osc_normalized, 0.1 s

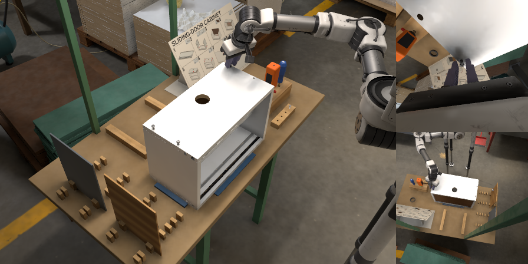R 790 -141 288, 32 -11 -94, 34 94 0, 18. Base. Camera 176 815 1114, 43 -54 -72, -78 -63 1

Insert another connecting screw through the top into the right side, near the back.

[0.000, 0.000, 0.000, 0.000, 0.000, 0.000, 0.56, 0.000, 0.000, 0.000]
